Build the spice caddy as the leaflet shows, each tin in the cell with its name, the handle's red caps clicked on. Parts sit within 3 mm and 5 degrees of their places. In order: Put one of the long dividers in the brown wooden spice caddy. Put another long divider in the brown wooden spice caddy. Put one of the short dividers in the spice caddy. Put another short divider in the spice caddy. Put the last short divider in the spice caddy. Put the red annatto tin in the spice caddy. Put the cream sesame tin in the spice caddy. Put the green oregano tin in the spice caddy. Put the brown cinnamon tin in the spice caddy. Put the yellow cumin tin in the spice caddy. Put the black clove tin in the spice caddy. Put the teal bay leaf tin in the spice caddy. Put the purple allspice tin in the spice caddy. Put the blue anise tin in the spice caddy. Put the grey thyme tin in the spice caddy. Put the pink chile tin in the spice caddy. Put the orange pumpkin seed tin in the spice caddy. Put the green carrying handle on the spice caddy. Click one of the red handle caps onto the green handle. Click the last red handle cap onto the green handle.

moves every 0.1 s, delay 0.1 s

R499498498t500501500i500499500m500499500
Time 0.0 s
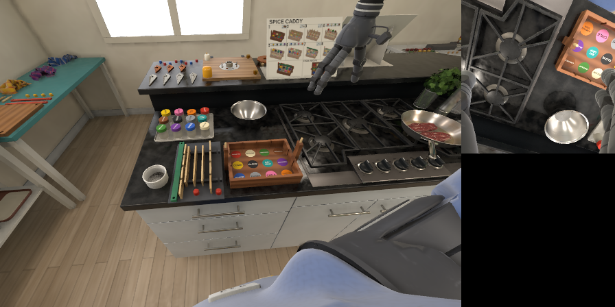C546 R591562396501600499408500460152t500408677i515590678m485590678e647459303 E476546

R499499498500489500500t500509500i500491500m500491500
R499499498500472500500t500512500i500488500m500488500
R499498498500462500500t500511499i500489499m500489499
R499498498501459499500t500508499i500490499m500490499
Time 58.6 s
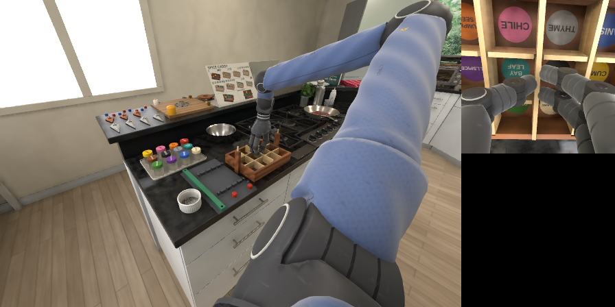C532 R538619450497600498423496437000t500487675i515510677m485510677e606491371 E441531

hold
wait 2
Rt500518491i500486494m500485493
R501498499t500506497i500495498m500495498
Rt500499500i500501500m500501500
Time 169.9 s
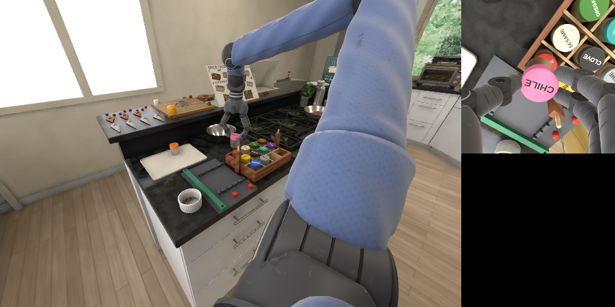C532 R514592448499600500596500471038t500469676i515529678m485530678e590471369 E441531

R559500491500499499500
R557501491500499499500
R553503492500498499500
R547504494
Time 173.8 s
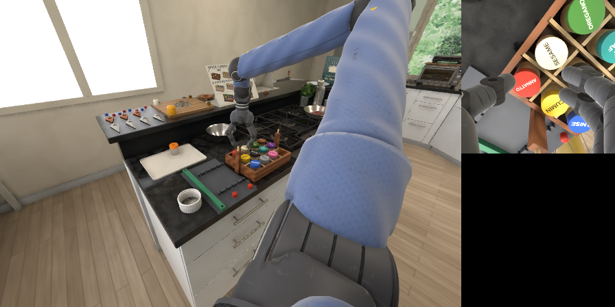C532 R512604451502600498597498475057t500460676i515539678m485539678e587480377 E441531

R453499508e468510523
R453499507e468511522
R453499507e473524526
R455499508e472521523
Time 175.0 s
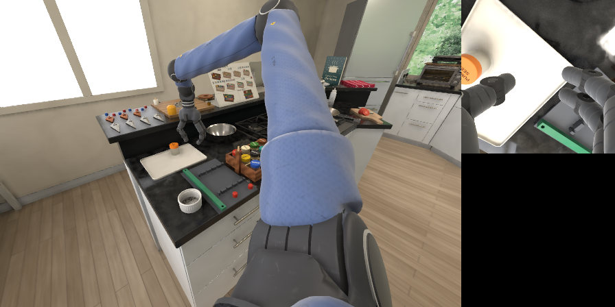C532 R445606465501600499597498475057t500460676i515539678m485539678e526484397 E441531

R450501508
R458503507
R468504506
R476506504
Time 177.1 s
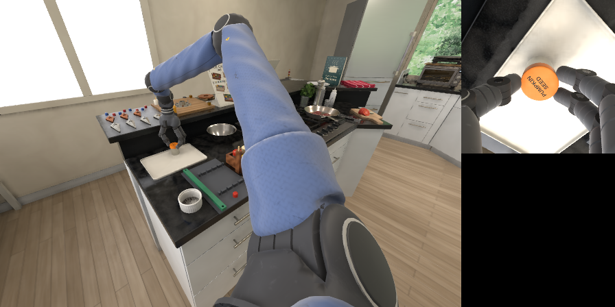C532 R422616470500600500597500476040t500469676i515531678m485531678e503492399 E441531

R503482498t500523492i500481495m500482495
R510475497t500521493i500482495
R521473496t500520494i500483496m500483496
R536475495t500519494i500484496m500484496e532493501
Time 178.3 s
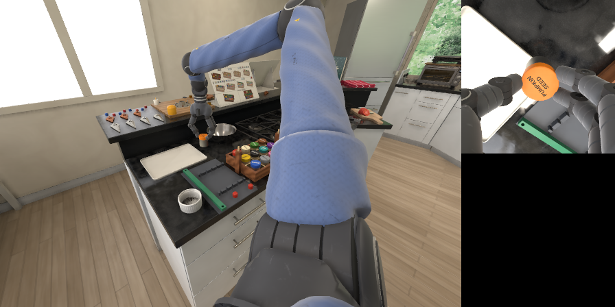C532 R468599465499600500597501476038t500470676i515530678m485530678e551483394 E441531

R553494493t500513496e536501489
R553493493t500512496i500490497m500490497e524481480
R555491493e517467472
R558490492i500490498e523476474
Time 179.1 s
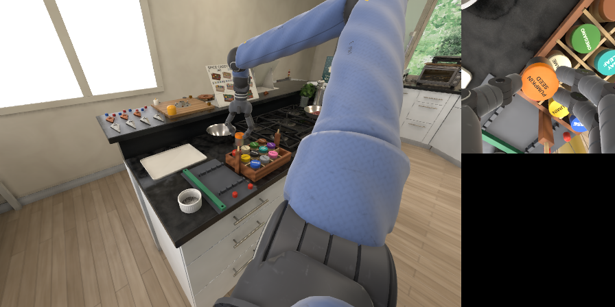C532 R516595459499600500597501475038t500469676i515530678m485530678e584475376 E441531

R561491491500500498500
R560491492
R559494493
R556498493
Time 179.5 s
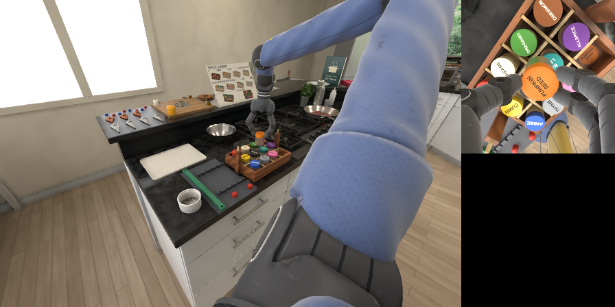C532 R546592456500600500597500475038t500469676i515530678m485530678e599471361 E441531

R549502494
R538506495
R526510496
R516511496
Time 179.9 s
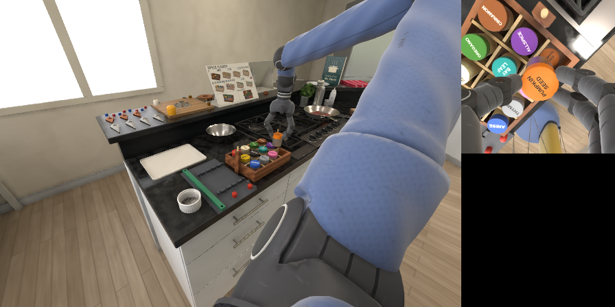C531 R565595454500600500597500475038t500469676i515530678m485530678e605471355 E441531

R508509497
R503505499
R500501499
hold
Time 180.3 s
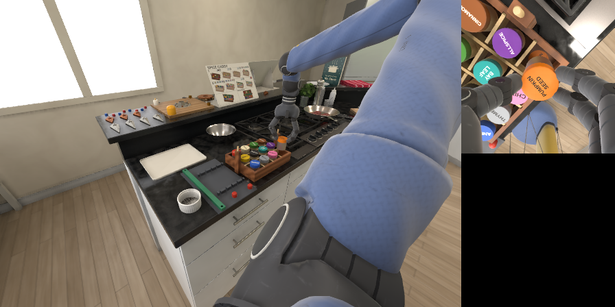C532 R568598453500600500597500475038t500469676i515530678m485530678e606472355 E441531

hold
R499505498
R499513497
R499521498
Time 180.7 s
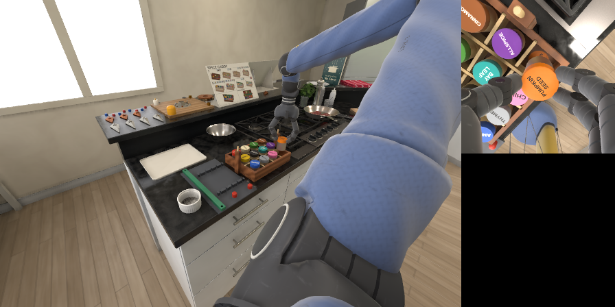C531 R568601453501600500597499476038t500469676i515530678m485530678e607473356 E441531

R499526498
R500524498
R500519498
R500512498
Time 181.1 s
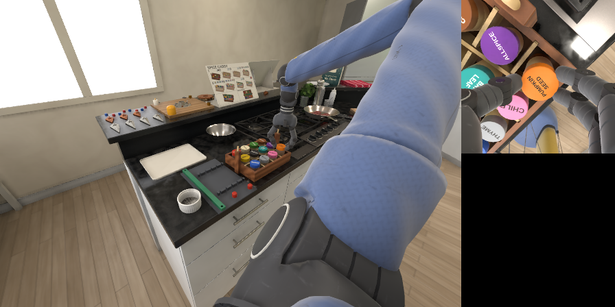C532 R567611453501600499597499476038t500469676i515530678m485530678e608477359 E441531

R500506498
R500502498
hold
hold
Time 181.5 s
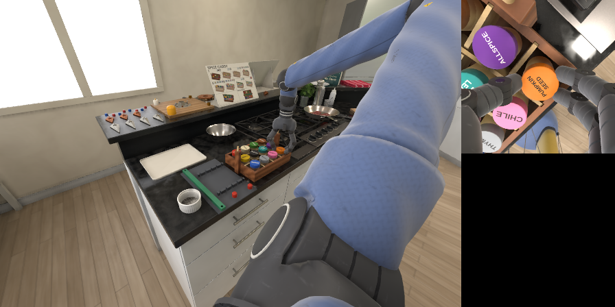C531 R567614453501600500597499476038t500469676i515530678m485530677e608479360 E441531

R500500499t500510497i500492498m500492498
R500499499t500503499i500497499m500497499e501507505
Rt500499500i500501500m500501500
R500498499t500498500i500502500m500502500
R500491498t500497500i500503500m500503500
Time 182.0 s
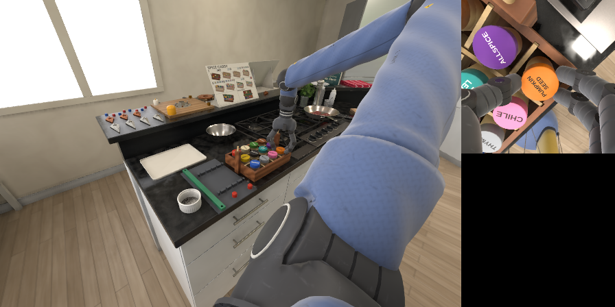C532 R567614453501600500597499476041t500468676i515532678m485531678e609480360 E441531

R500482498t500496500i500504500m500504500
R499472498t500493500i500507500m500507500
R497465497
R491458494500498500500
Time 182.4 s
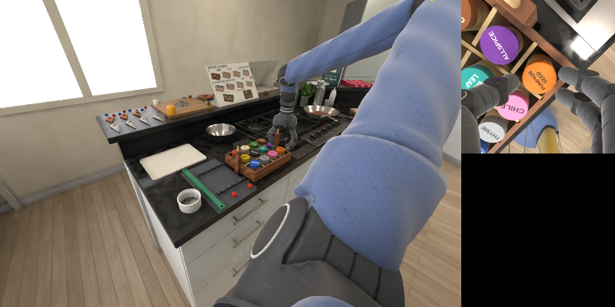C532 R567608452501600500597499475050t500463676i515536678m485536678e608476358 E441531

R483454490500497500500
R470458484500494500500
R458467478500491500500e488486496
R451481474499489500500e489492502
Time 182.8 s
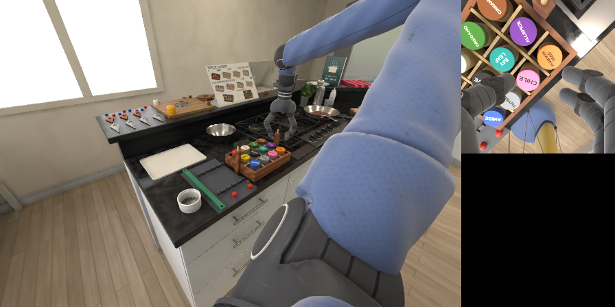C532 R559590449501600501598499480057t500460676i515539678m485539678e604466352 E441531

R447491472499487500500e489496506
R446499471499486501500
R445501471499485501500
R445502471499484501500
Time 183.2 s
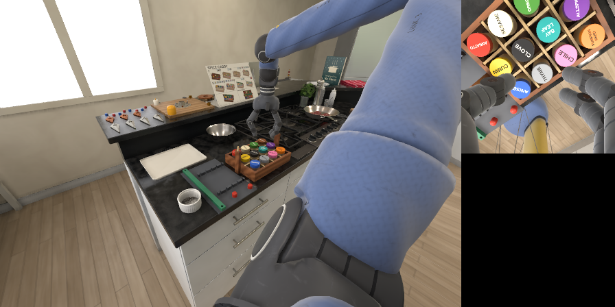C531 R534585436502600500600498502057t500460676i515539678m485539678e598462353 E441531

R445502470499483501500
R445502470499483501500
R445502471499484502500
R446502471499484502500
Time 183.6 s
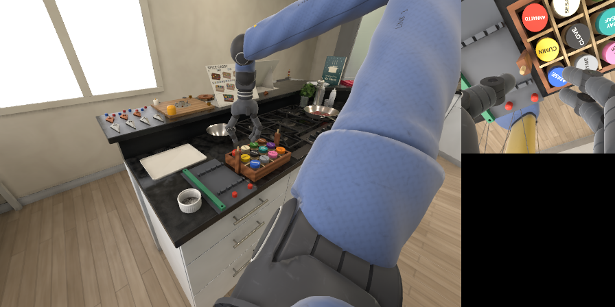C531 R513586426502600500597498524057t500460676i515539678m485539678e591460357 E441531

R446502471500484502500
R446503470500485501500
R446506471499486501500
R449516473499487502500
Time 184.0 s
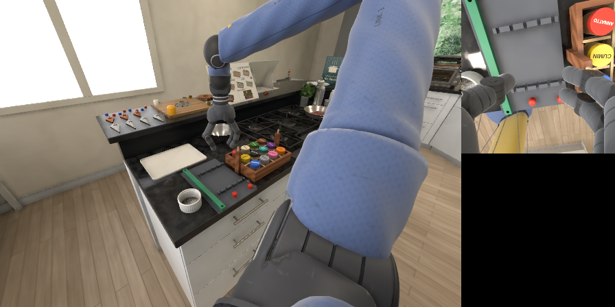C531 R490587414502600501589498546057t500460676i515539678m485539678e579459363 E441531

R454527475499488502500
R464538480499490502500
R474544485500493502500
R484544490500496502500e479520526
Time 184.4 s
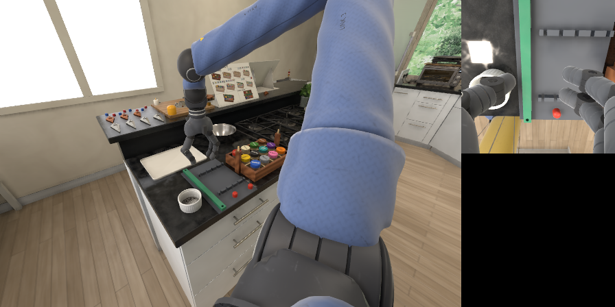C531 R469601404501600500578499562057t500460676i515539678m485539678e561463377 E441531

R491539493e484520522
R496530496
R499523498
R500514498
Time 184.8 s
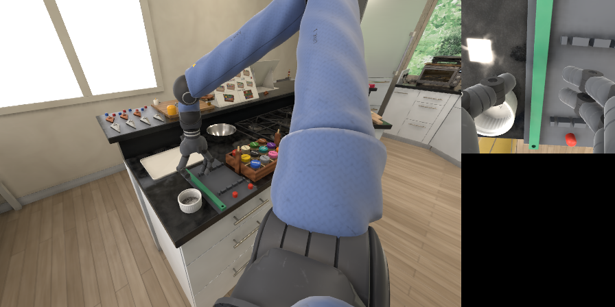C532 R465616402501600500577500564057t500460676i515539678m485539678e555468383 E441531

R500508498
hold
R500500499
hold
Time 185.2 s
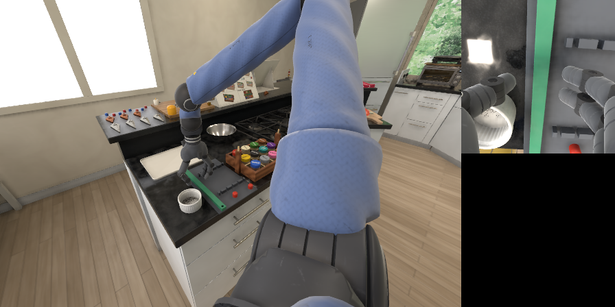C532 R465621401500600500577500564057t500460676i515539678m485539678e554471385 E441531

hold
hold
R502507500t500508500i500492500m500492500
R503515501t500511500i500489500m500489500
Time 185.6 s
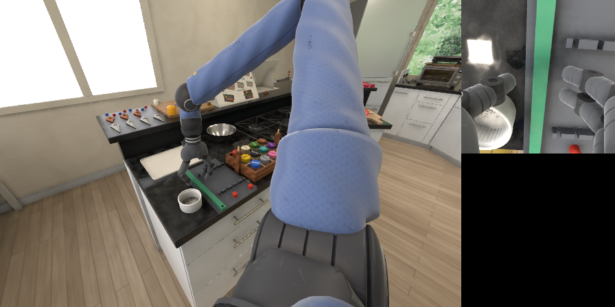C532 R465621402500600500577500564057t500460676i515539678m485539678e554471385 E441531

R503513501t500511500i500488500m500489500
R501505500t500511500i500489500m500489500
R500500498t500511500i500489500m500489500
Rt500510500i500490500m500489500
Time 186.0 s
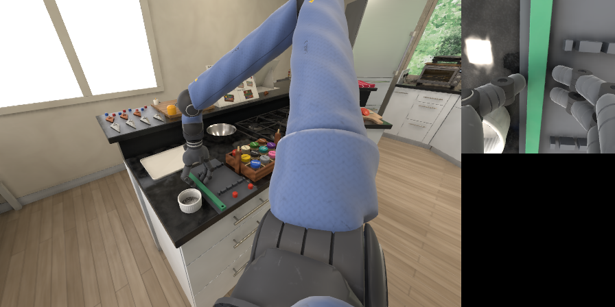C532 R466626402500600500577500564025t500476676i515524678m485524678e553474387 E441531

Rt500505498i500496499m500496499
Rt500514494i500489496m500490496
Rt500523489i500483493m500483493
Rt500524489i500481493m500482493
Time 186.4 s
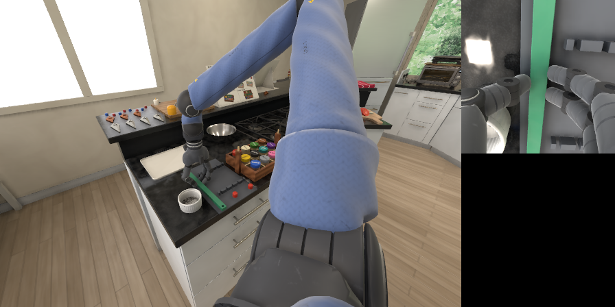C532 R466626402500600500577500564016t500481675i515520677m485520677e553474388 E441531

Ri500481493m500481493
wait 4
R500497499
R500491499
R501482499
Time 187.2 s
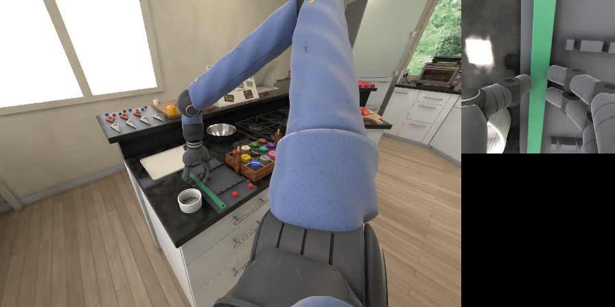C532 R466626402500600500577500564016t500481675i515520677m485520677e554473387 E441531

R501472499
R503465500500501499500
R508457504500503499500
R514451508500506500500
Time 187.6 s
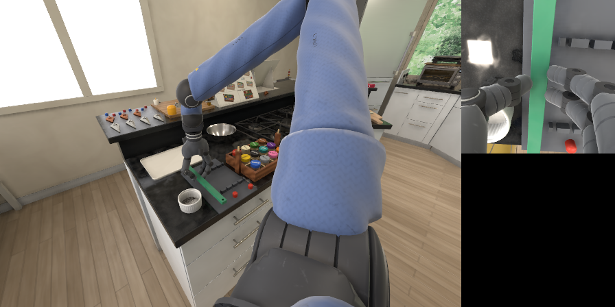C532 R467613403500600500578500563016t500481675i515520677m485520677e559467380 E441531

R525452515499513499500
R534457522499520499500
R542467528499525499500
R548477532500529498500
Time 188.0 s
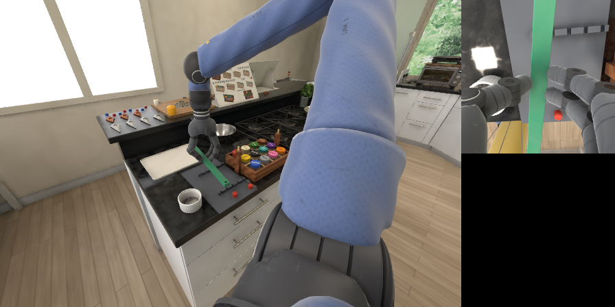C531 R476596409500600499588501548016t500481675i515520677m485520677e571463372 E441531

R551485533500533498500
R552488533500534498500
R552489533500535498500e520505492
R552489533500535497500
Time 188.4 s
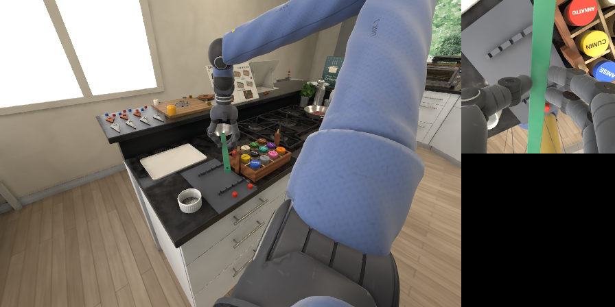C532 R500588425500600498600500496016t500481675i515520677m485520677e588465365 E441531

R553489533500535497500
R553490534500534498500
R552492533500531498500
R551493532500527497500
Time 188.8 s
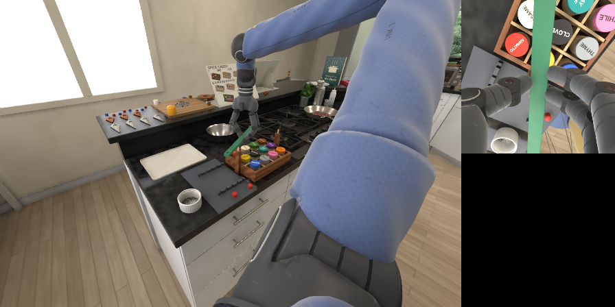C531 R523584440500600497585498448016t500481675i515520677m485520677e595468362 E441531

R545497529501521497500
R539501524501516498500
R529507517501511498500
R521511511501506499500
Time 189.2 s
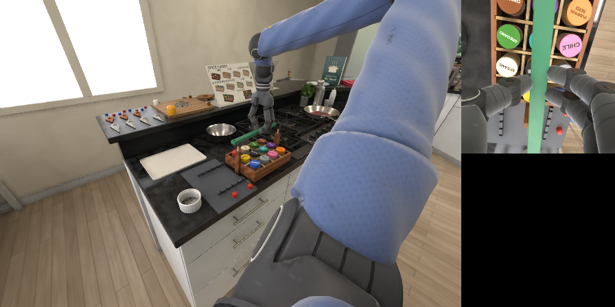C532 R539583451501600496568497427016t500481675i515520677m485520677e597469362 E441531

R511511506
R504508501
R501503499
Rt500522490i500480492m500481492
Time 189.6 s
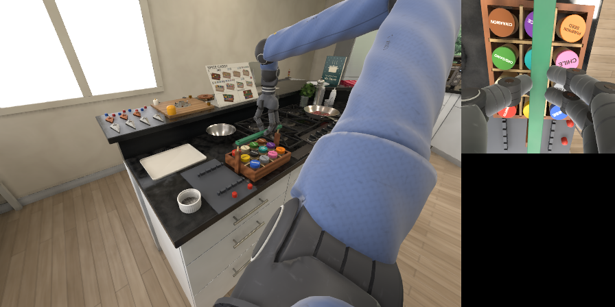C532 R545589454502600497564496423016t500481675i515520677m485520677e598472363 E441531

hold
hold
R499501500500500499500
R498503501
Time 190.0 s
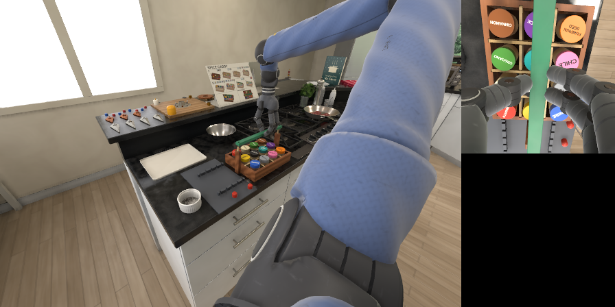C532 R545589454502600497564497423016t500481675i515520677m485519677e598472363 E441531

R498503500
R500502499500500500500
R501503498
R500505498
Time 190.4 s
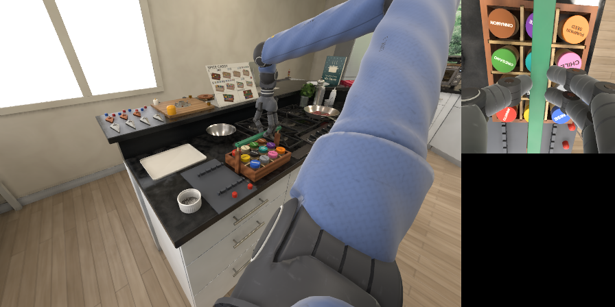C532 R544591455503600497564495423016t500481675i515520677m485519677e597473365 E441531

hold
hold
hold
R501498498
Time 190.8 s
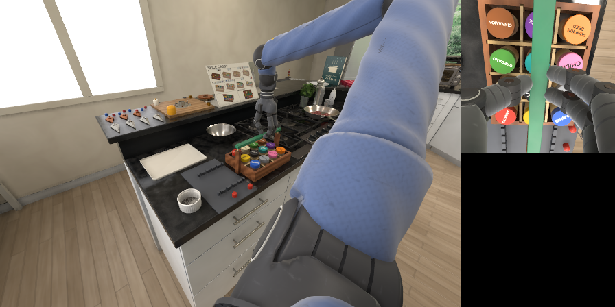C532 R544593455503600497564495423016t500481675i515519677m485519677e597474365 E441531

hold
hold
R500504498
R500510498
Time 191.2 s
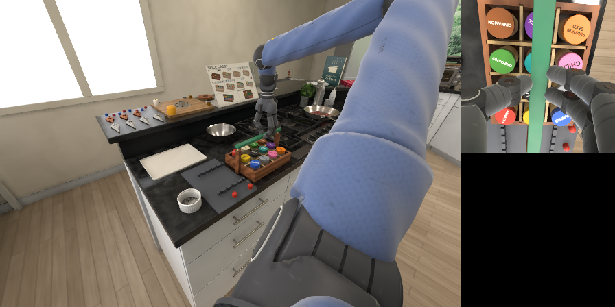C532 R544593455503600497564496423016t500481675i515519677m485519677e597474366 E441531

R500511499
R500507499
R500502498
hold
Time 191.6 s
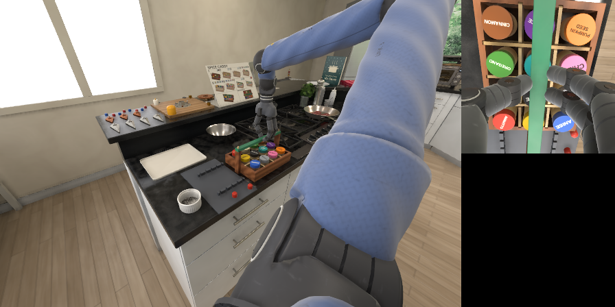C532 R544597455503600497564495423016t500481675i515519677m485519677e598476367 E441531

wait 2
R501499499t500511496i500490497m500490497
Rt500499500i500499500m500499500
Rt500499500i500501500m500501500
R500498499t500498500i500503500m500503500
R500492499t500497500i500504500m500504500
R500484498t500495500i500505500m500505500
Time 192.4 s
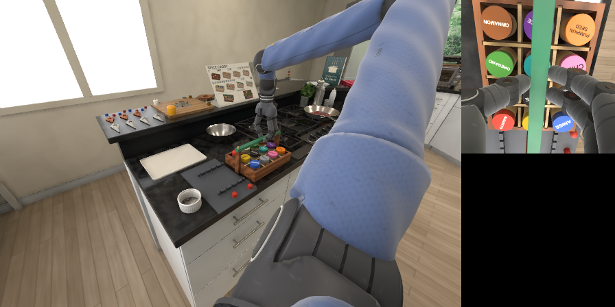C532 R544597455503600497564495423020t500479675i515522678m485522677e598476367 E441531

R499476495t500494500i500504500
R497472490t500495501i500503500m500503500
R492477477500499500500
R487486463500498501500
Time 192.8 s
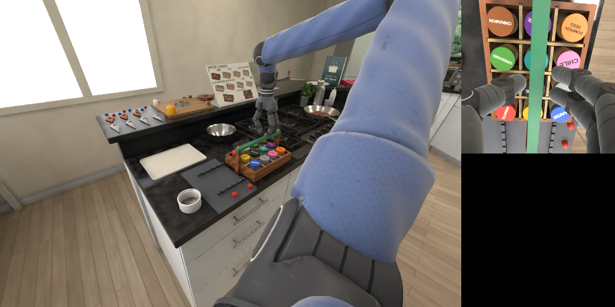C532 R544589453503600497564496423031t500473676i515526678m485526678e597471363 E441531

R484498453500497501500
R482509449500496501500
R480517448500496501500
R480520448500496501500
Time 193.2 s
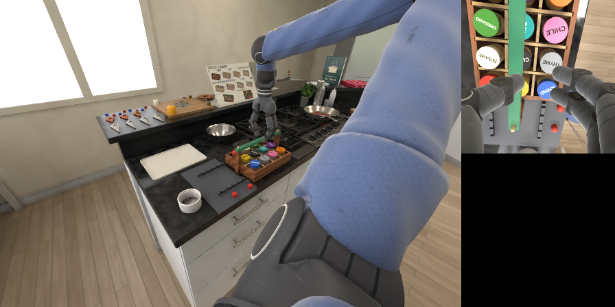C531 R536589433502600498568497427033t500471676i515527678m485527678e606471354 E441531

R481522448500495502500
R482524449500495502500
R484529453500496501500
R486532459499497501500
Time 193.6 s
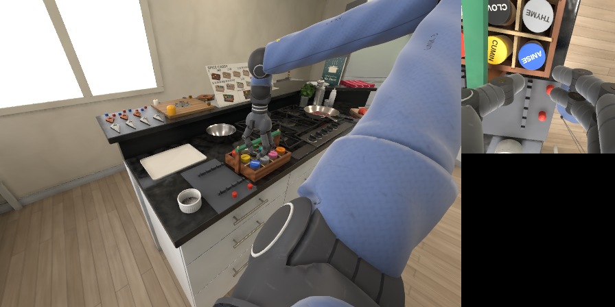C531 R528599411501600500573499431033t500471676i515527678m485527678e612475353 E441531

R488533469499498501500
R492532477500498501500
R495529485
R497523492
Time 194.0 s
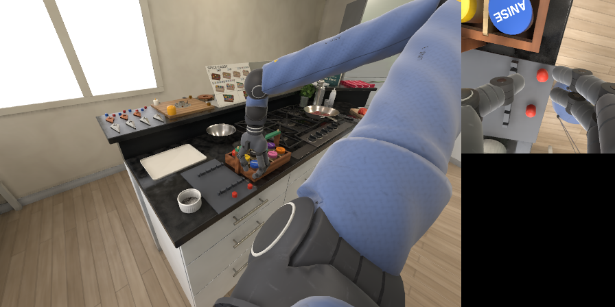C531 R523614399501600500575500434033t500471676i515527678m485527678e613482358 E441531

R499515496
R500509497
hold
R500500499
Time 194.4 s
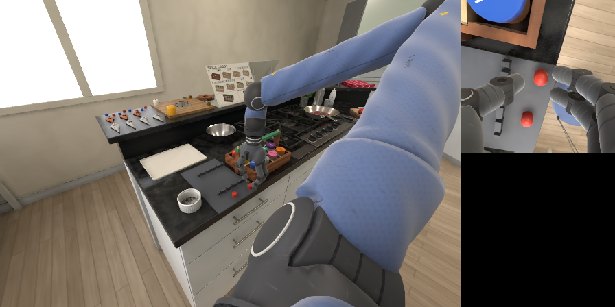C531 R523621398500600500575500434033t500471676i515527678m485527678e613485361 E441531

hold
hold
hold
R500507497t500508500i500492500m500493500
R499515496t500512500i500489500m500489500
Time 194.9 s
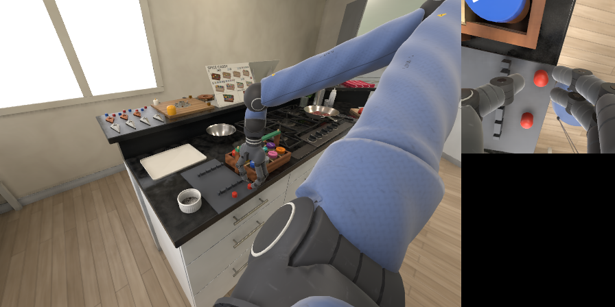C531 R523621398500600500575500434033t500471676i515527678m485527678e613485361 E441531

R499513497499501501500t500512500i500489500m500489500
R499505498t500502500i500499500m500499500
R500500498500500500500t500510496i500492497m500493497
Rt500519491i500486494m500486494
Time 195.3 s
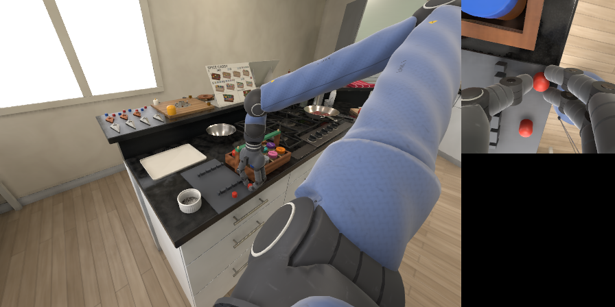C532 R522626397500600499575500434014t500482677i515518678m485518678e612488364 E441531

Rt500525488i500480492m500481492
Rt500522489i500483493m500481492
Rt500519490i500485494m500482493
Rt500514494i500490496m500486495
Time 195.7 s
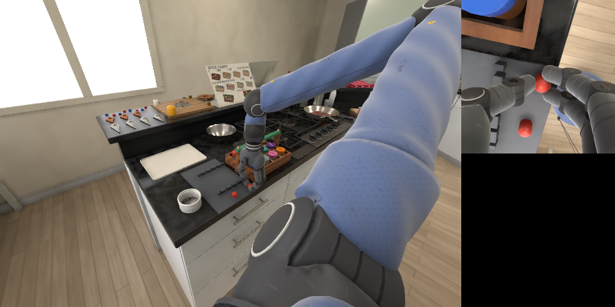C531 R522626397500600499575500434007t500486675i515514676m485517677e612488364 E441531

hold
R500498499
R500493499
R500486499
R500477499
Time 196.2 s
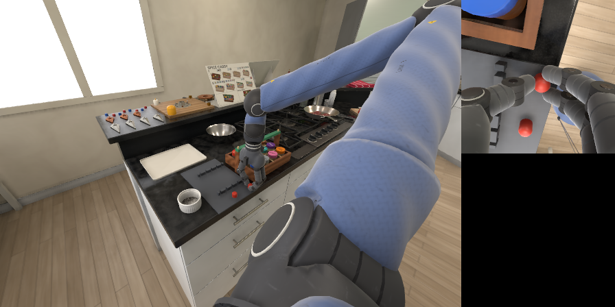C532 R523625397500600499575500434008t500486675i515514677m485517677e613487362 E441531

R499471500
R497464505
R495459511
R491456520499500498500t500517492i500488495m500484494
